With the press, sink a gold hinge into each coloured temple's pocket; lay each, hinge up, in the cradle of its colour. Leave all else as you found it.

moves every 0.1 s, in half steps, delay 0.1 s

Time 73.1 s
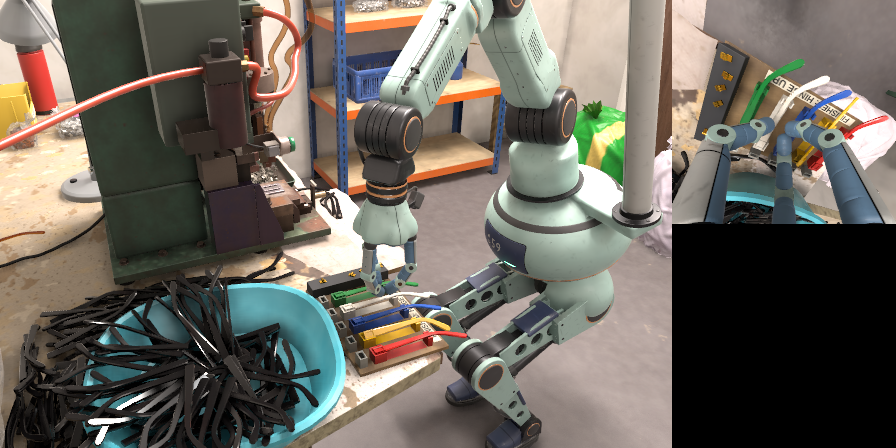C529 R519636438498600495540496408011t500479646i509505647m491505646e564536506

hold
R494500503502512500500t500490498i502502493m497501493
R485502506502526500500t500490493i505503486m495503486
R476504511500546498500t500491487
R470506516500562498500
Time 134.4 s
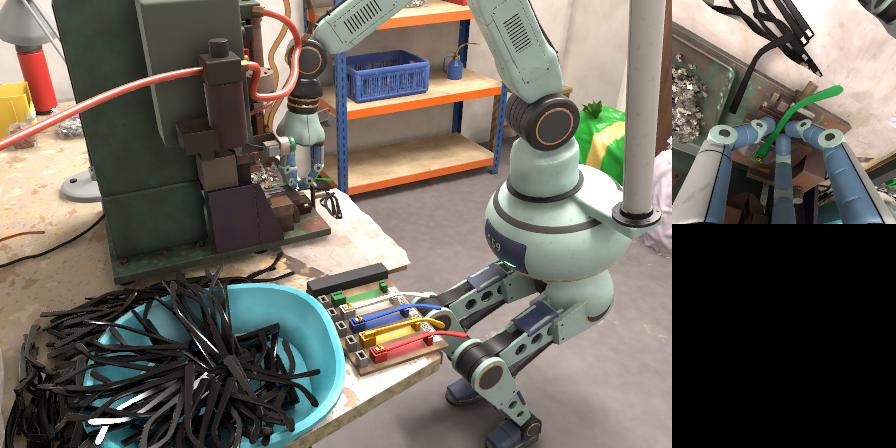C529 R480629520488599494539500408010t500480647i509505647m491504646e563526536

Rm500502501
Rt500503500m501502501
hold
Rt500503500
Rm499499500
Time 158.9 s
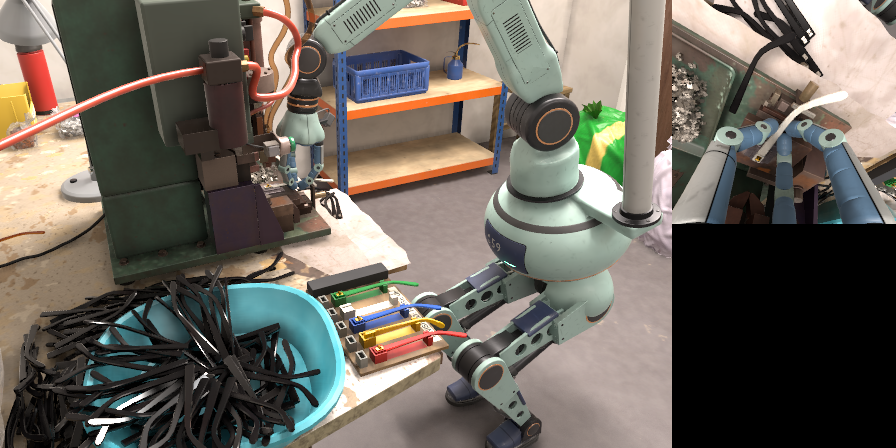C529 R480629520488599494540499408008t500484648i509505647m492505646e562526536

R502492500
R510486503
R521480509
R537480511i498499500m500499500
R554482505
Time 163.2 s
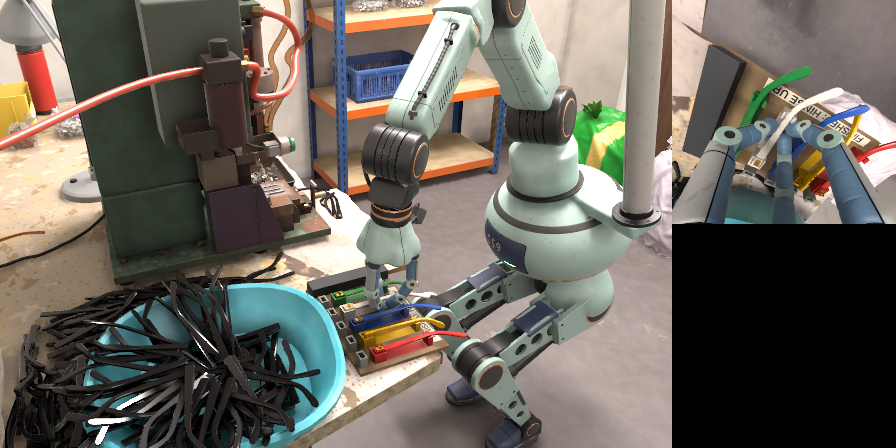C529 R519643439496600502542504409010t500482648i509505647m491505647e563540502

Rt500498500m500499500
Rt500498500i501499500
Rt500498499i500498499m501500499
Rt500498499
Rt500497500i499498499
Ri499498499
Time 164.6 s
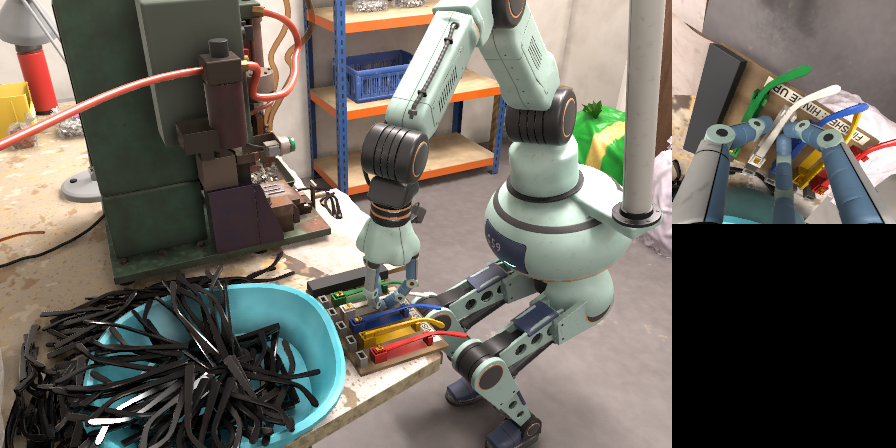C529 R519642439496600503542504409012t500477648i508504646m491505646e563540502

R506478483495502505500
R512486469491502507500
R517498460489502509500
R514506469491502507500
R508508483
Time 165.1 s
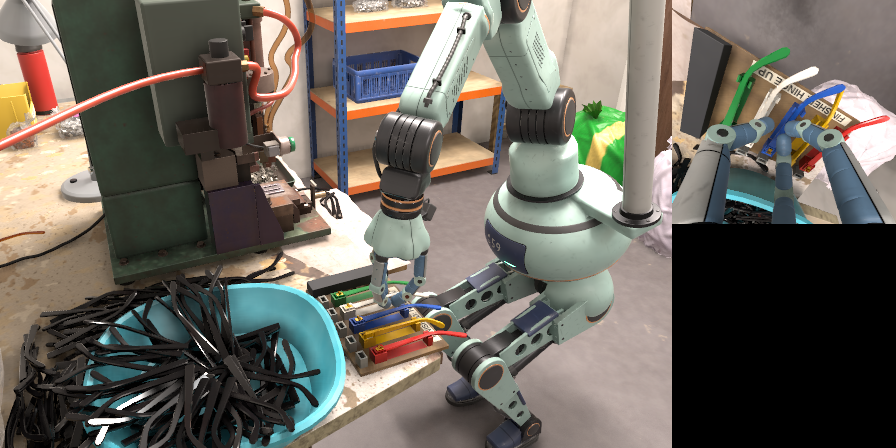C529 R521638432491600497540501408011t500479647i509505647m491505646e566538502

R503506494498500502500
hold
hold
R500508502
R500516502502502500500
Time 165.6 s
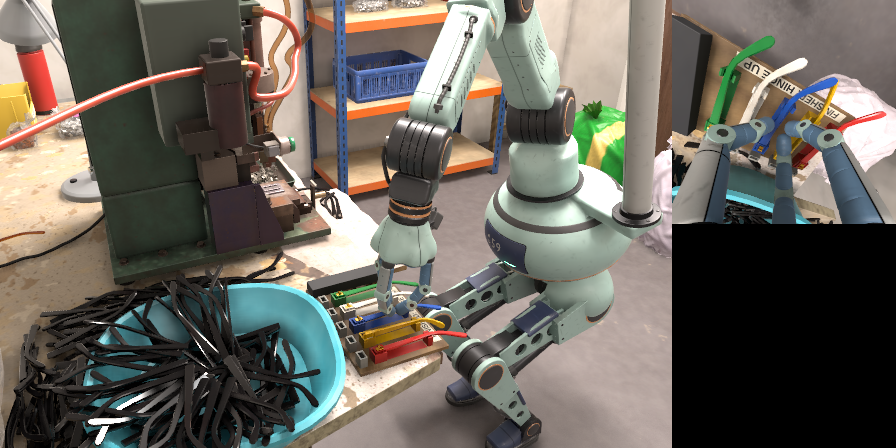C529 R522639430489599495540500408011t500479647i509505647m491505646e566538502

R500518502
R500514500500500500500
hold
R502504502
hold
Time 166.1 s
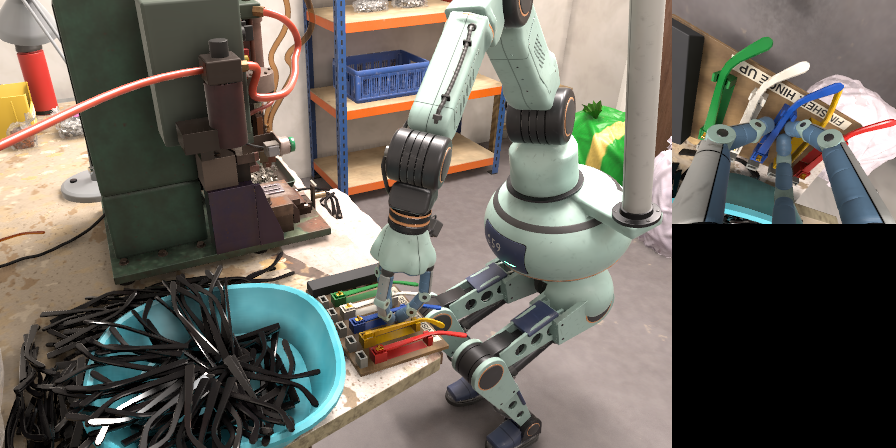C529 R522643430489599495539500408011t500479647i509505647m491505646e566539500

hold
hold
Rt500503500
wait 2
Rt500503500
hold
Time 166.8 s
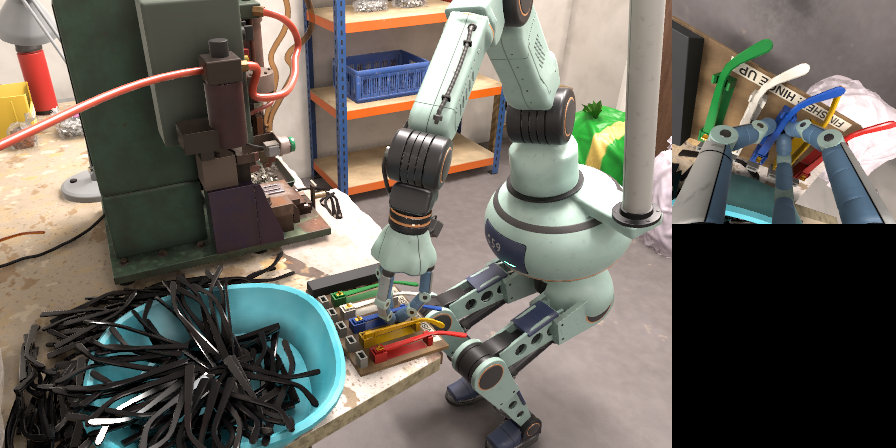C529 R523643431489599495539500408010t500481647i509505647m491505646e566539501

Rt500503500
Rt500503500m501499500
Ri501500500
Rt500503500m501498500
Ri502500500
Rt500504499
Ri501499500m500497500
Rt500503499i499499499m500497499
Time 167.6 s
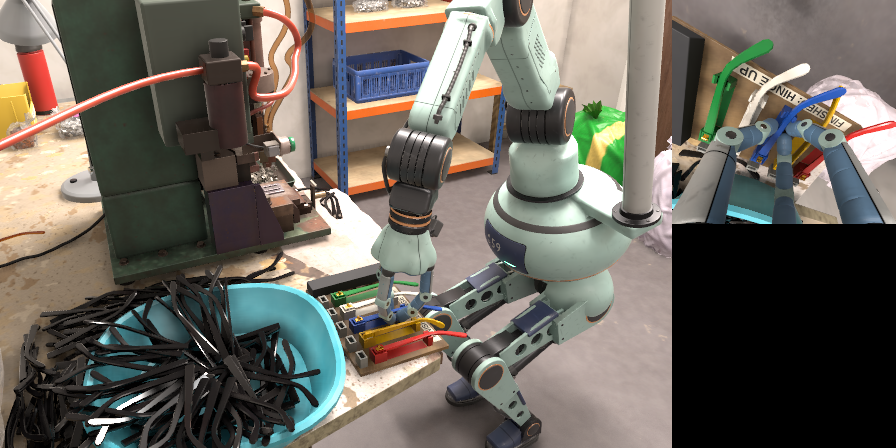C529 R523643431489599495539500408009t500484648i510506647m492505647e566539501

R500496498i498499499
R502490500
R506478503
R509470511
R507466529
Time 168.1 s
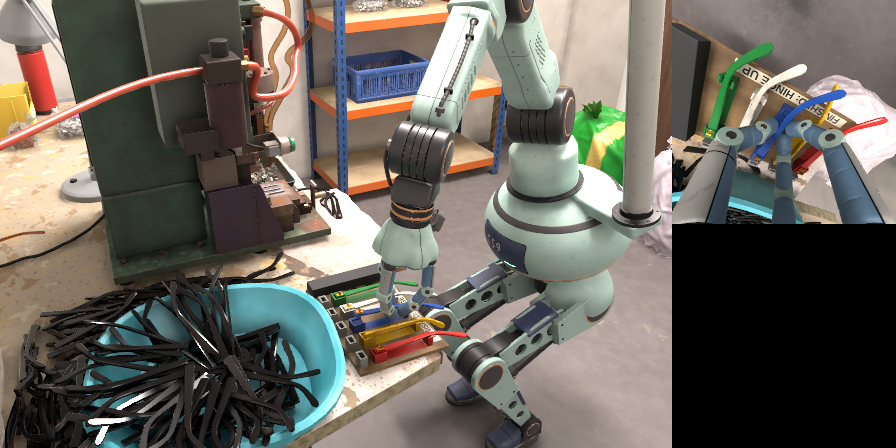C529 R523640431489599495539500408008t500484648i509506647m491505647e566538502

R500466552
R491470575
R483474591
R478478596500500500500
R478480596
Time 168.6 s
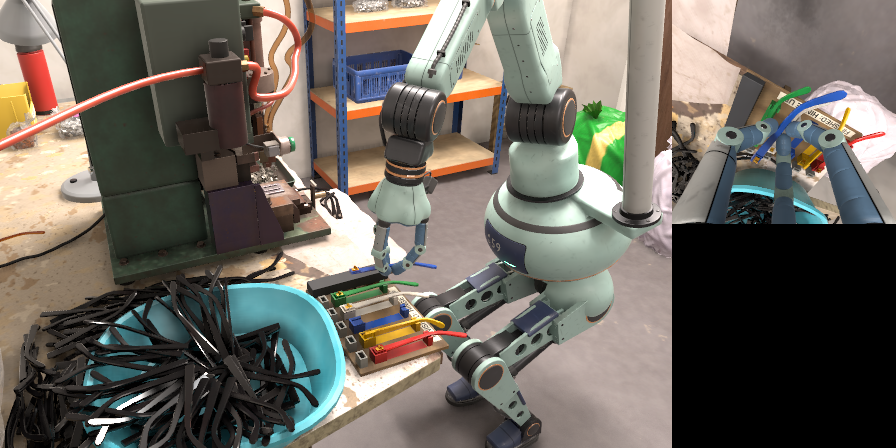C529 R521632449489599495539500408008t500484648i508506646m491505647e570529514

R478478600
R477478602
R476480598
R474482596
R468486597
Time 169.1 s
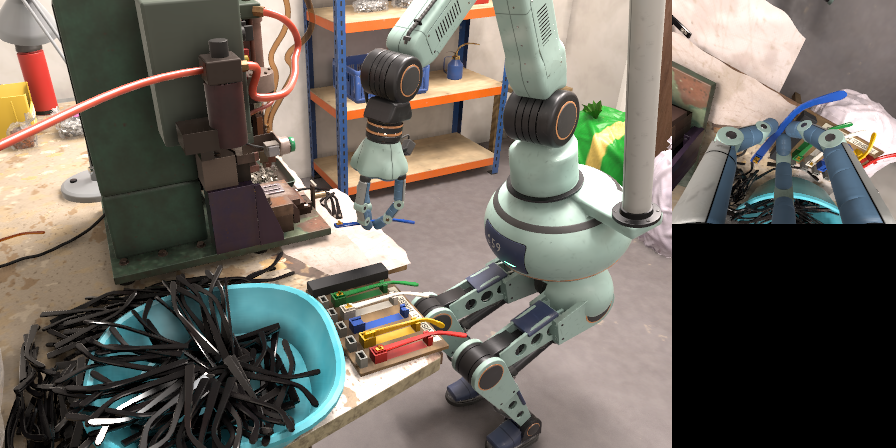C529 R515626476489599494539499408008t500484648i508506646m491505647e577521530

R464490598
R460496596
R456498595502500502500
R454498595
R454498593
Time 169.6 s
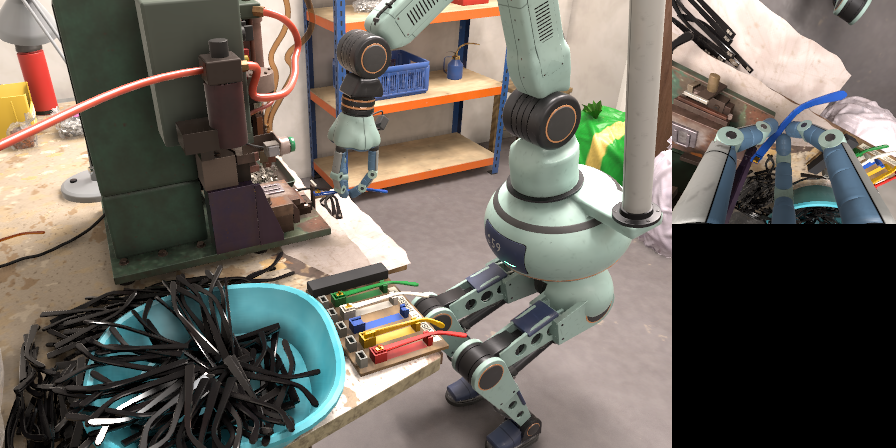C529 R505624502488599494540499408008t500484648i508506646m491505647e580518537

R451500585
R447500570
R442500549
R440502529
R448508512
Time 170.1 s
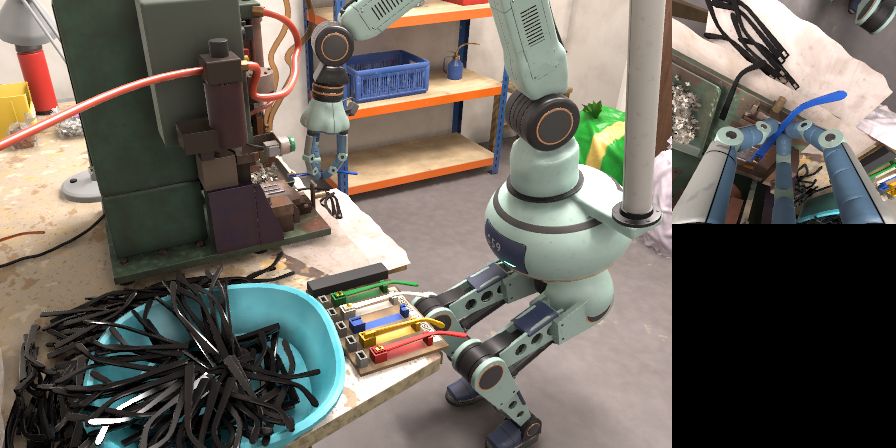C529 R490624521488599494539499408008t500484648i508506646m491505647e574520538

R460510501
R474508495
R485506494
R492504497
hold
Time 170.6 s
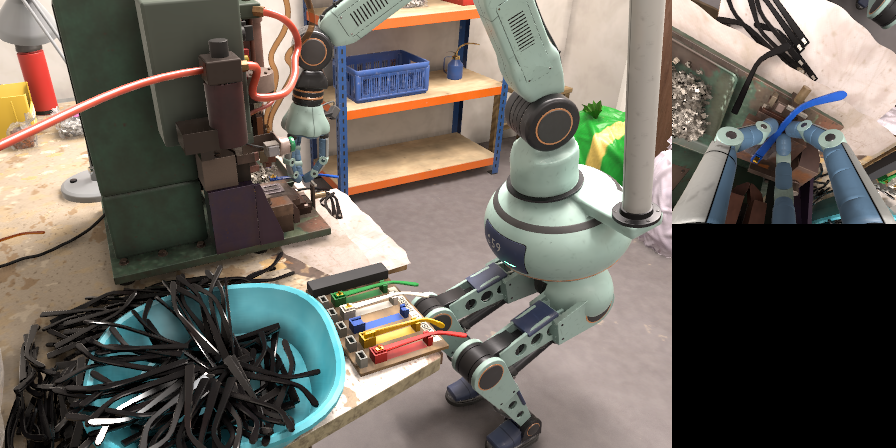C529 R482626521488599495539500408008t500484648i508506646m491505647e566524537

hold
hold
R497504496504498497500
R493508493509494493500
R491512493509494493500
R493512495506498497500
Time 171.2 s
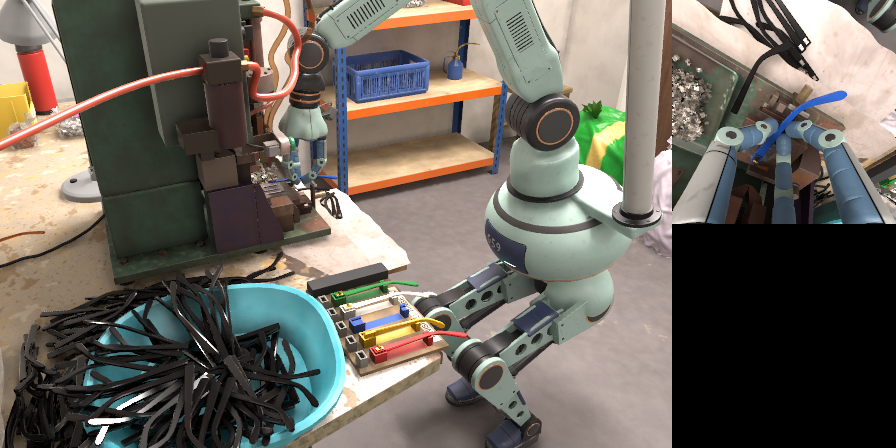C529 R481627521490599498541502409008t500484648i508506646m491505647e564526536

R496510498
R498508498
hold
R500502500
R500502500
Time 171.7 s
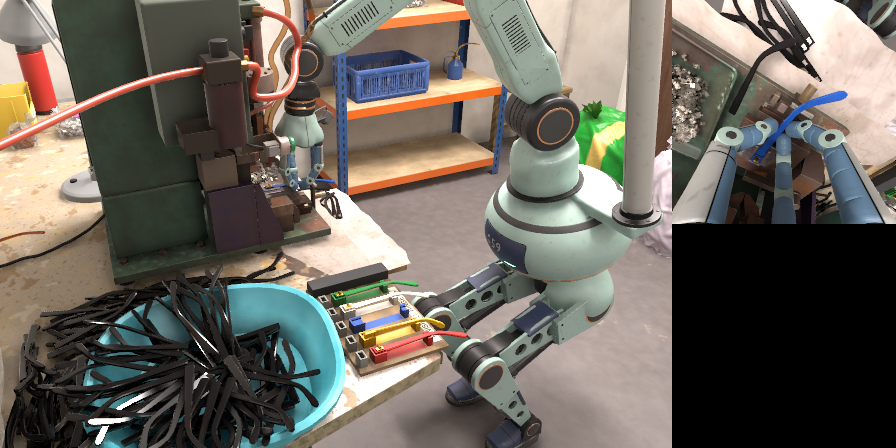C529 R480629520492600500542504409008t500484648i508506646m491505647e561527535

hold
Rt500498499i500499500m500501500
Ri500498500
Ri500497500
Rt500498500m500501501
Rt500498500m501500501
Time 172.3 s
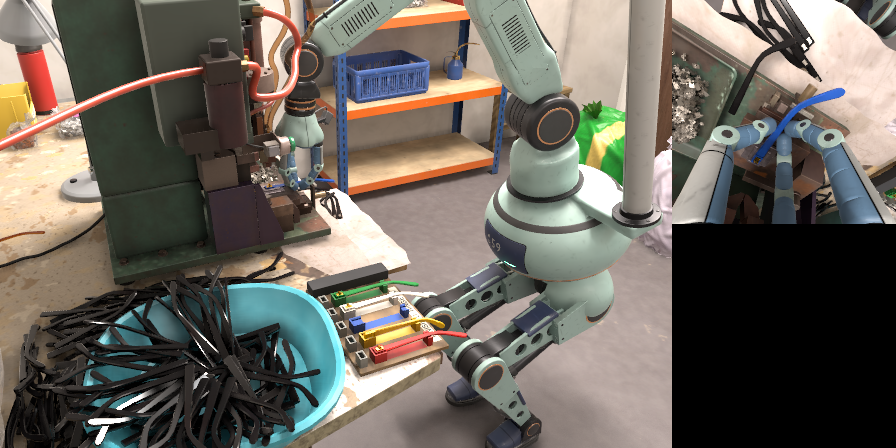C529 R480629520492600500542504409009t500481647i508504647m492505646e561527535

Rt500498499
Rt500497500i500501500m499500500
Rt500497501m498500500
Rm497499500
Ri500501500
Rm497499500
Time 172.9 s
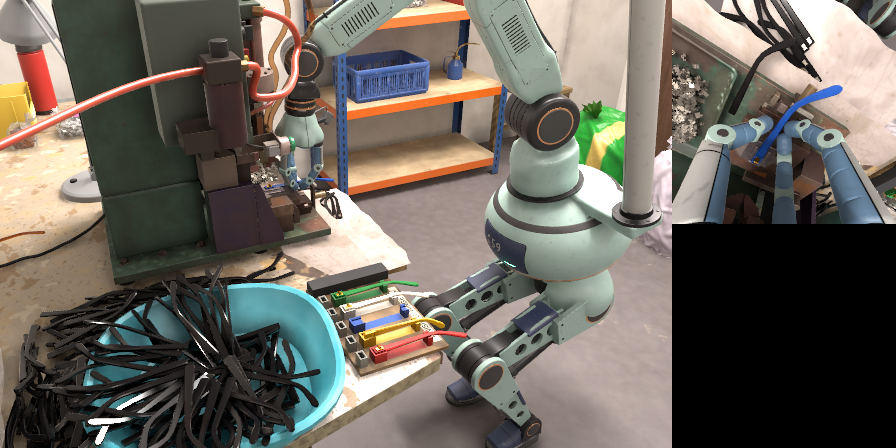C529 R480629520492600500542504409012t500476648i508504647m492504646e561527535

hold
Rm498501501
Rm499502501
R500498498m501503501
R500496498
R504488499
R512478503t500501499m500499500
R524476515t500502499
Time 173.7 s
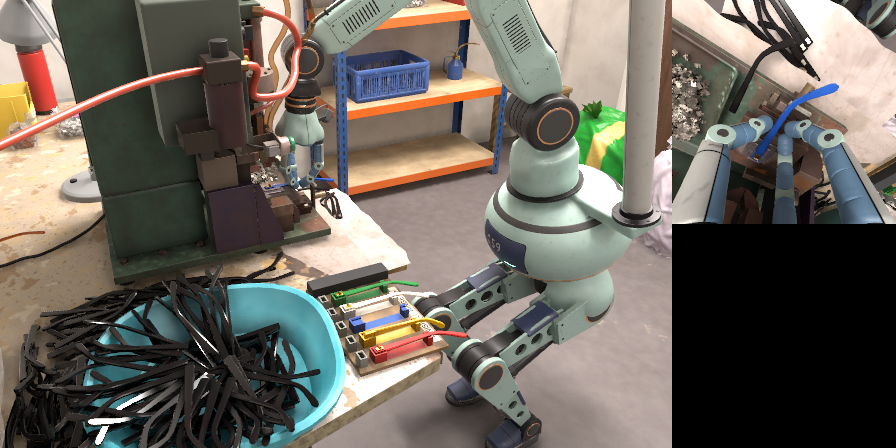C529 R481628520492600500542504409013t500476648i508505647m492506647e562527535

R533480530t500502499
R519488555496500501500
R499496576494502503500
R481504588494504503500
R470506595494504503500
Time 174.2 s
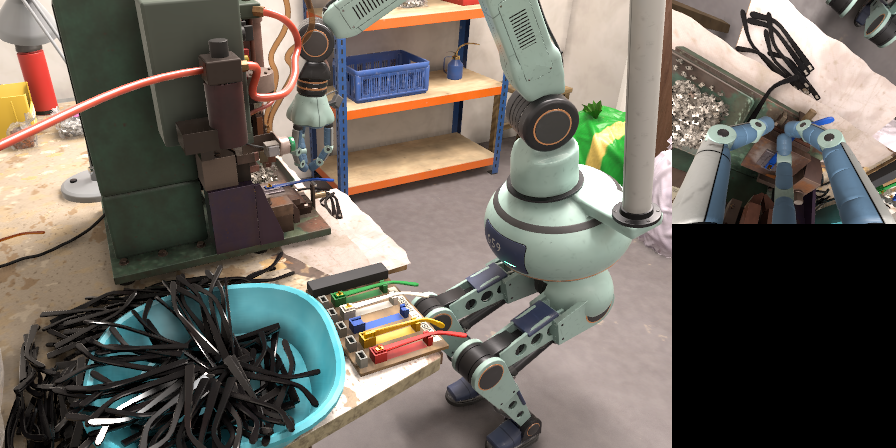C529 R484624533490599497541501409011t500478647i508505647m491505647e568523539

R459506592
R448506592
R443506590500500502500
R439506587
R436510575
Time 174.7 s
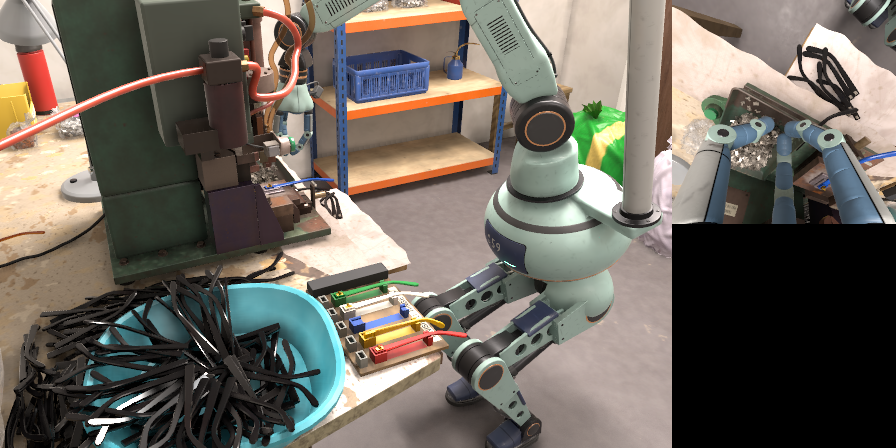C529 R471626558488599494540499408011t500478647i508505647m491505647e558528546

R430514562
R421518549
R417522534
R425528523
R440530515
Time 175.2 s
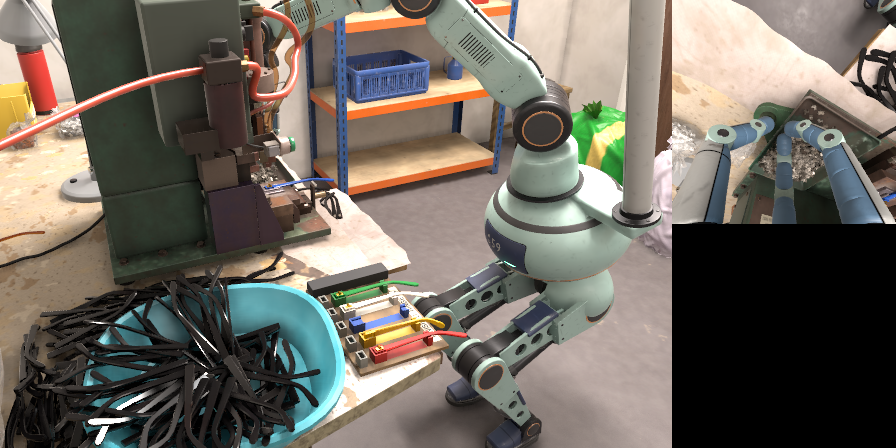C529 R451630572489599494540499408011t500478647i508505647m491505647e541542554

R463532508
R482532502
R494528497
R498522498
R500520498
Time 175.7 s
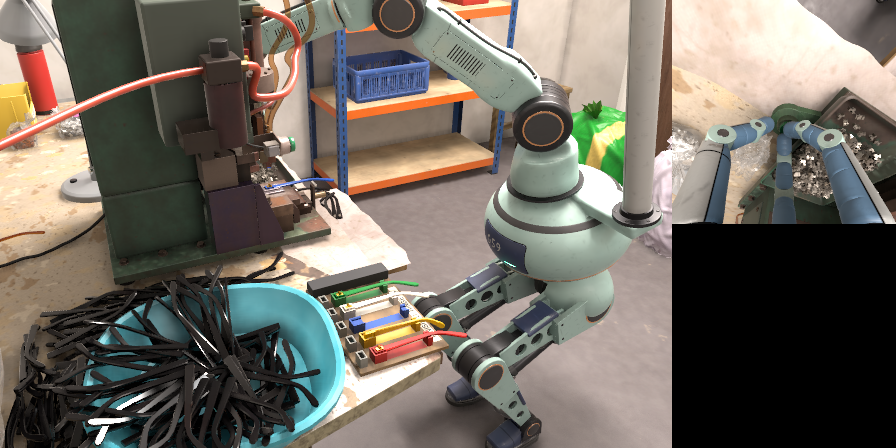C529 R444638573488599494540500408010t500478647i507504645m491505647e532552557

R500518500i502502502
R500516500500500498500
R500510500i503504502
R500494500
R500478500
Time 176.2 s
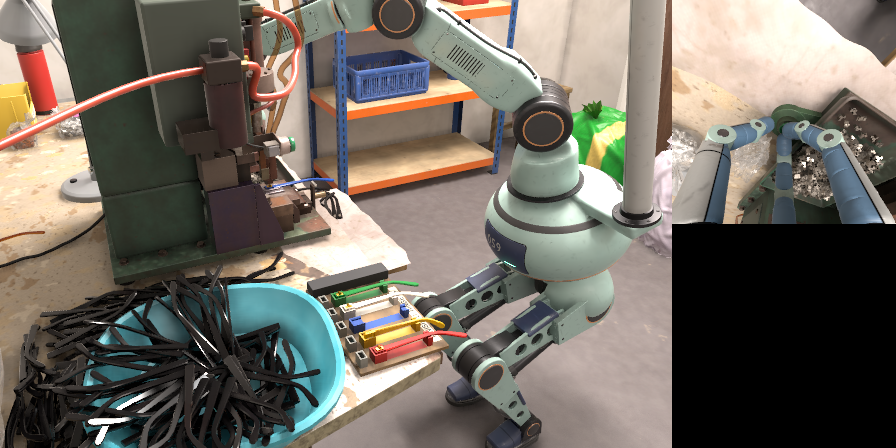C529 R444638573488599494540499408009t500478647i506503645m492505646e532552557

R502474500i502504502
R500474500i501500501
R500486500
Ri500498500
hold
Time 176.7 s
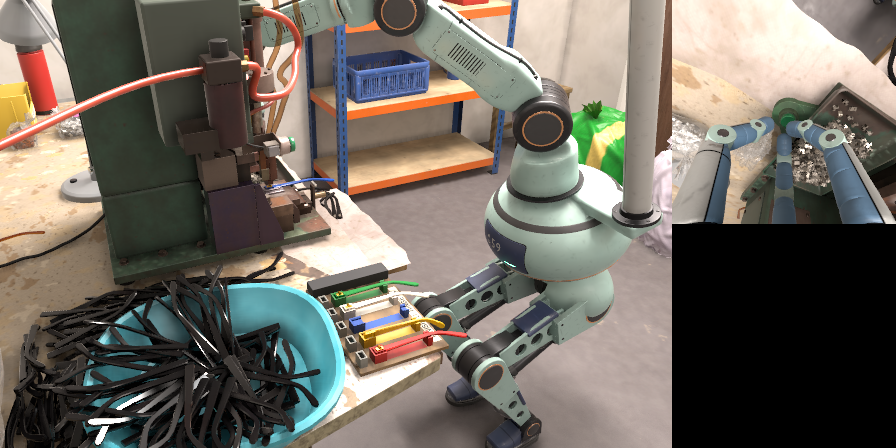C529 R444633573488599494540499408012t500478647i509506647m491505647e533551557

hold
R513496496
R529490492
R550484486
R567480482
R576478475
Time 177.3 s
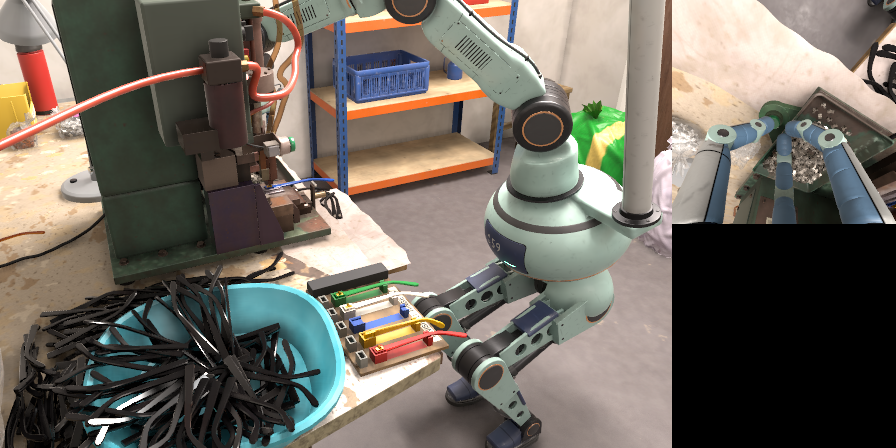C529 R452630571488599494540500408012t500478647i509505647m491505647e538544555

R575480467
R566486452
R558490439
R553492432
R549494427
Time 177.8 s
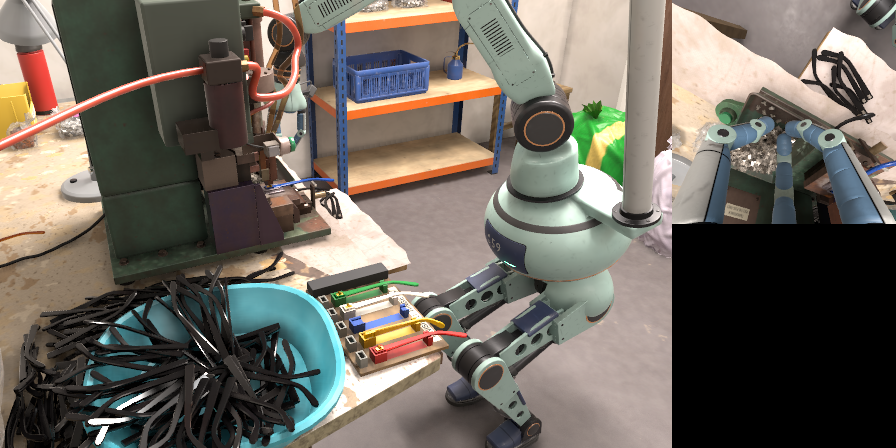C529 R470626559488599495540500408012t500478647i509505647m491505647e554530548

R549494425
R547494427
R539496432
R530498435
R519498440
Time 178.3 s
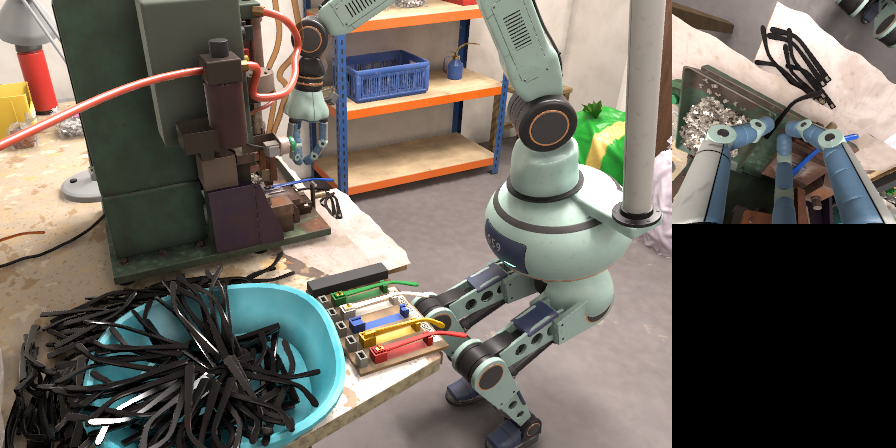C529 R482625539488599495540500408012t500478647i509505647m491505647e566524541

R511498443
R509498445
R506498448
R505498460
R503500472
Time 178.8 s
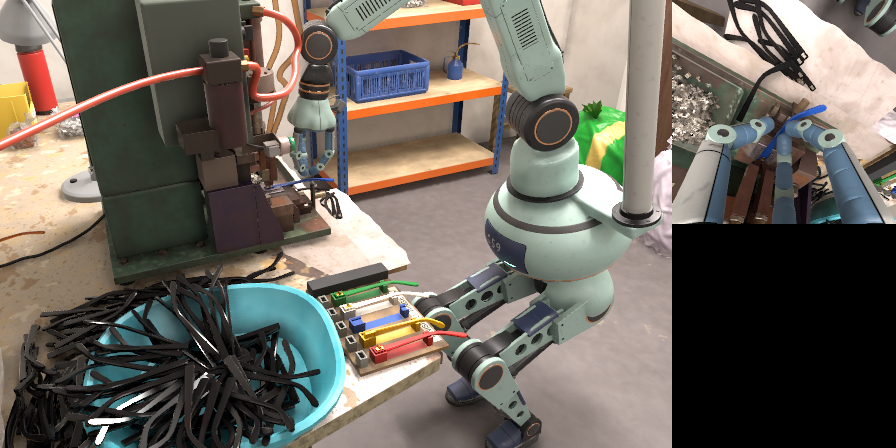C529 R485624524488599495540500408012t500478647i509505647m491505647e569522538

R501500488
hold
hold
hold
hold
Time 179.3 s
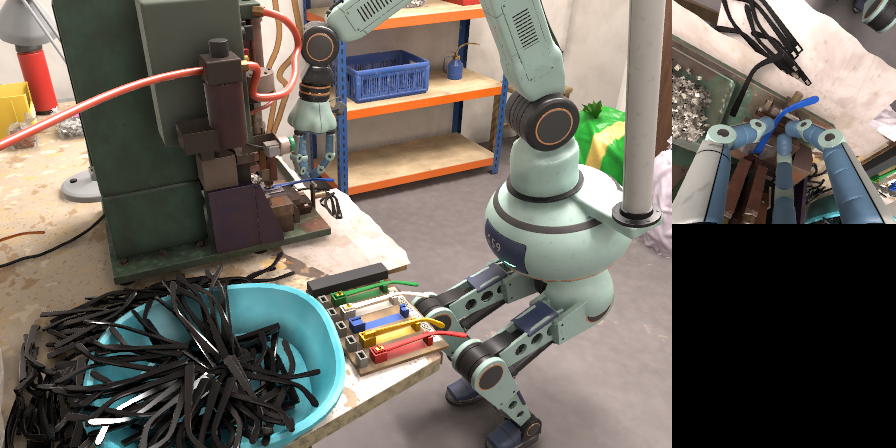C529 R486624522488599494540500408012t500478647i509505647m491505647e569523537

hold
hold
hold
hold
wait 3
R489504495
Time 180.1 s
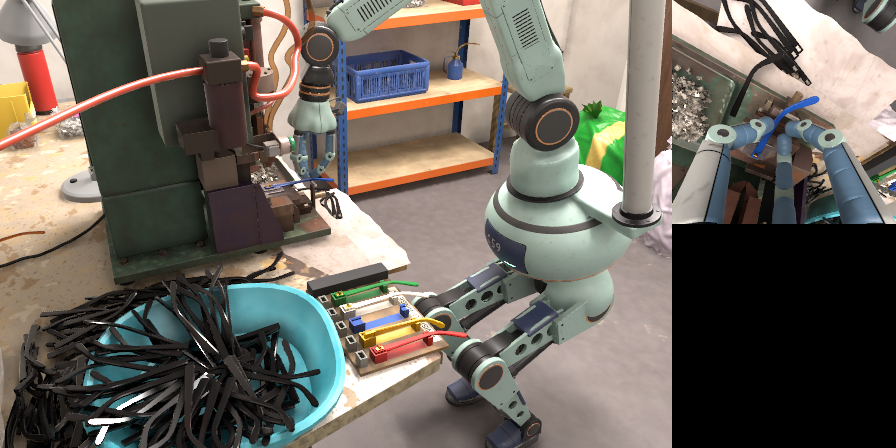C529 R486624522488599494540500408012t500478647i509505647m491505647e569523537

R477510489
R475516489500500502500
R481518494
R488516497
R492514497
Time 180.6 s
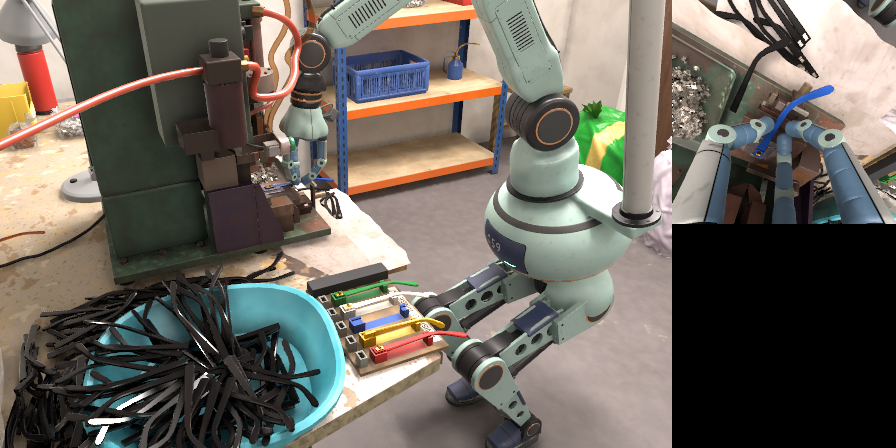C529 R481627520488599494540500408012t500478647i509505647m491505647e565525536

R496510500
R498504502
hold
hold
Rm499499500
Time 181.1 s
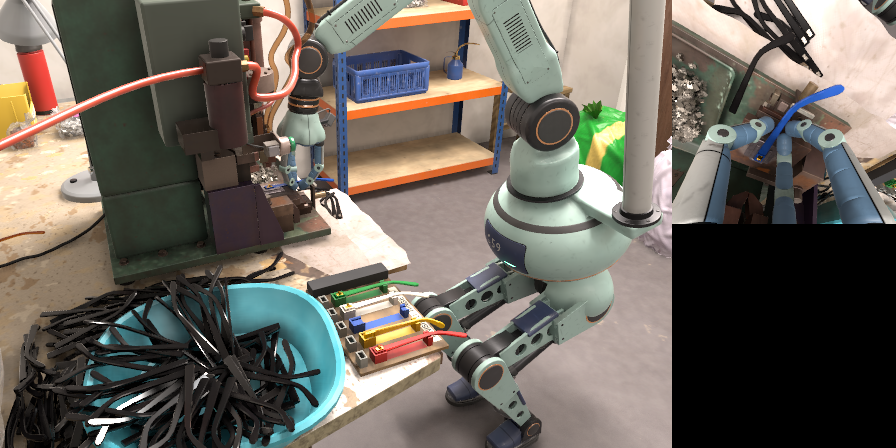C529 R480629520487599494540500408011t500478647i509505647m492504646e563526536

Rm498499500
Rt500502501
Rt500503500
Rm498501501
Rt500504499m499501501
Rm500501501
Rt500503500m501501501
Rt500503500
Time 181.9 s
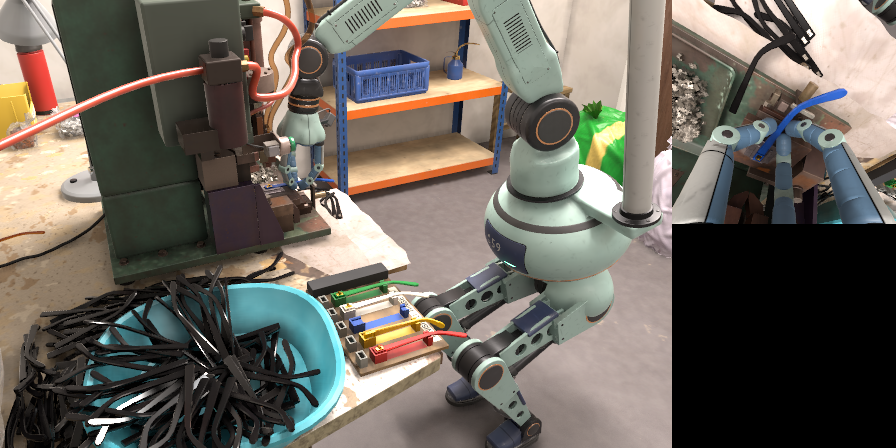C529 R480629520487599494540500408009t500482647i509505647m491505647e563526536

Ri499499500
Rt500504499i499499499m500500499
Ri498498499m498500500
Rm497499500
Ri499497499m497498500
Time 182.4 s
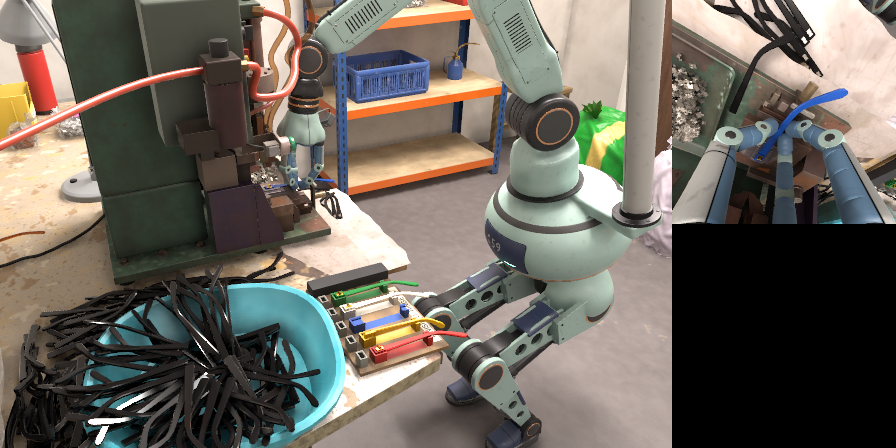C529 R480629520487599494540500408008t500484648i508506647m492506647e563526536

hold
hold
R500498500
R502494500
R510486503
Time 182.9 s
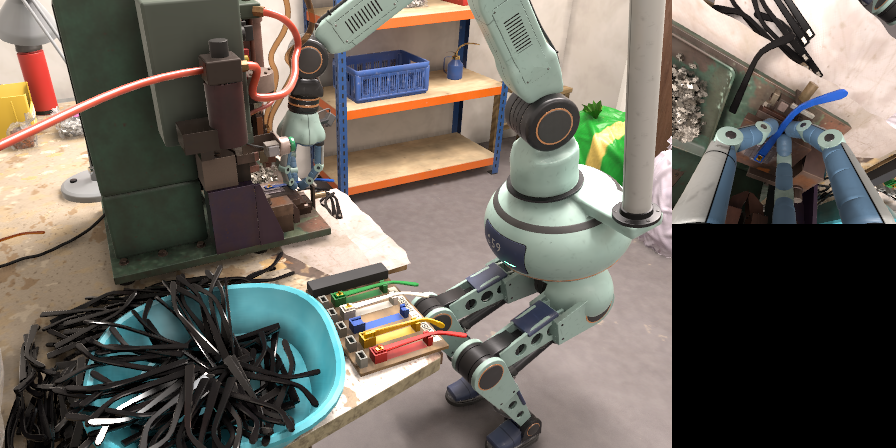C529 R480629520487599494540500408008t500484648i508505647m491505646e563526536

R519480508i501500500m502499500
R535480510i501499500
R550482506
R562488487i501498500
R569496464i501497500m501498500
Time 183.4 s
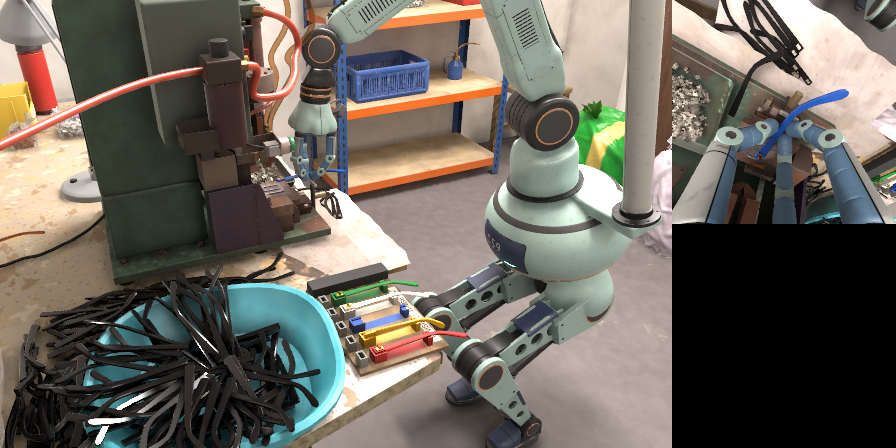C529 R487625522487599494540500408008t500484648i509506647m491506647e571522538

R564500437i500497500m501497499
R556500420
R549502409
R546502405
R542502404
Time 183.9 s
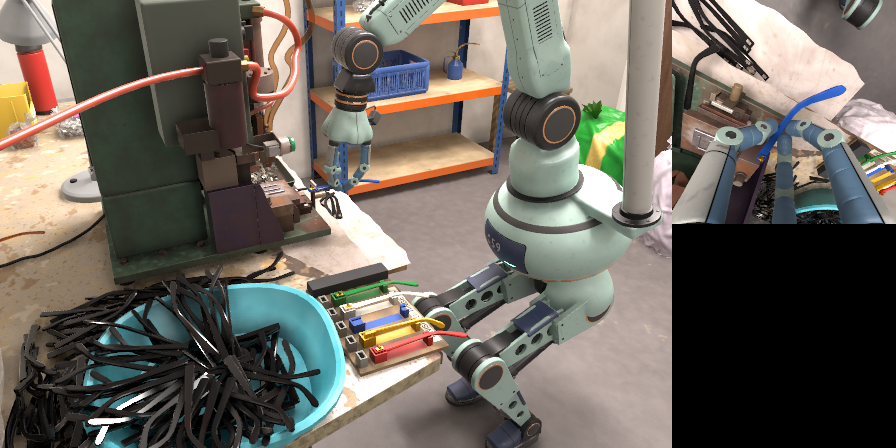C529 R504624504487599495540501408008t500484648i509505647m492505647e580518537

R542502402
R540506400
R535510399
R528516401498500498500
R525518398
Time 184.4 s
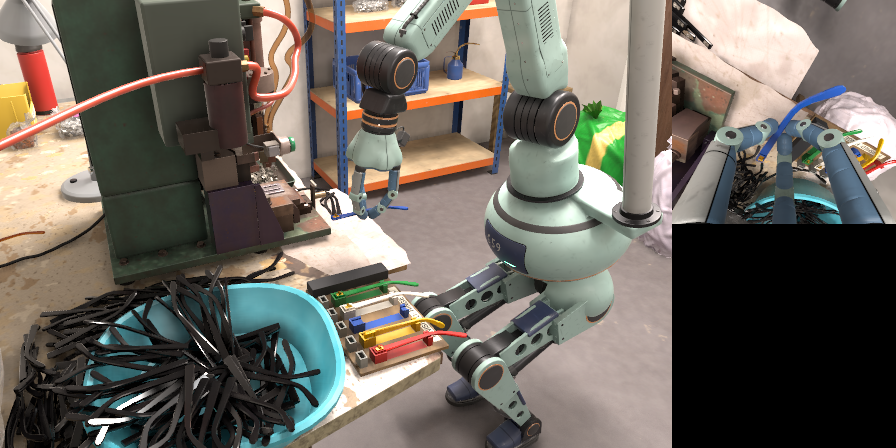C529 R514625478487599495540501408008t500484648i509505647m492505647e578520532

R523518396
R522518400
R522518402
R523520398
R520522406
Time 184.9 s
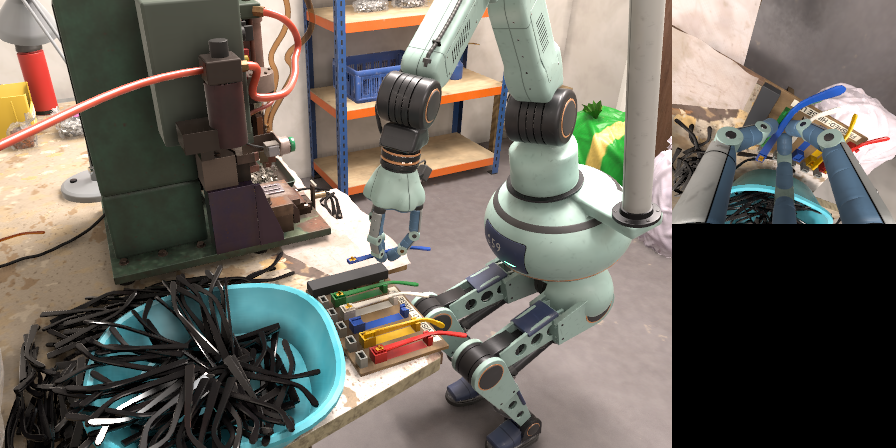C529 R521630451488599495540500408008t500484648i509505647m492505647e571527517

R514524415500500498500
R503526440
R492530463498500500500
R488524482
R491516495
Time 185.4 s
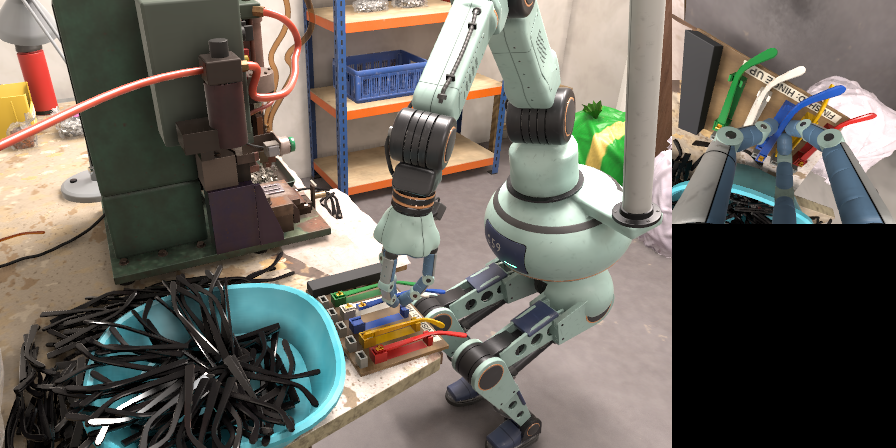C529 R523637431489599496540501408008t500484648i509505647m492505647e567537503

R496508500
hold
hold
R500506502504502500500
R502512502506504501500
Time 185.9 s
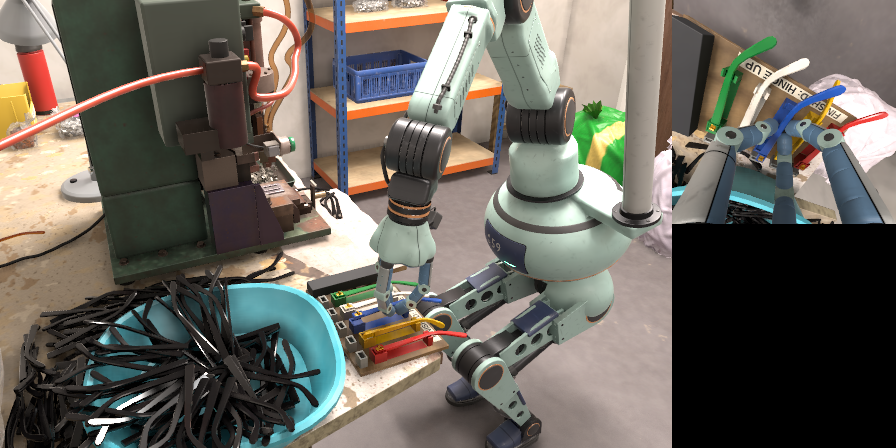C529 R522639431489599495539500408008t500484648i509505647m492505647e566538502

R502514500506502499500
R500512498505502495500
R498510500505502493500
R498508500505500493500
hold
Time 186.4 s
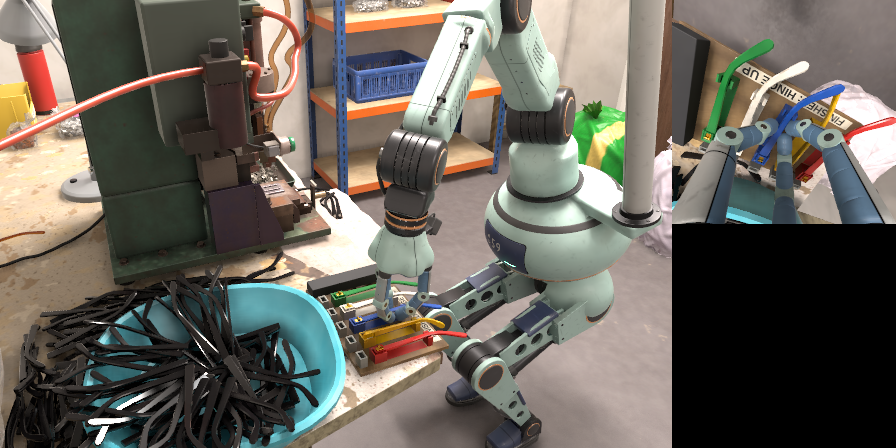C529 R522643431492600501538504407008t500484648i509505647m492505647e565541499

R500502500500500498500
hold
hold
Rt500498499i499501499m499499500
Rm498499500
Rt500498500i500502500m497499500
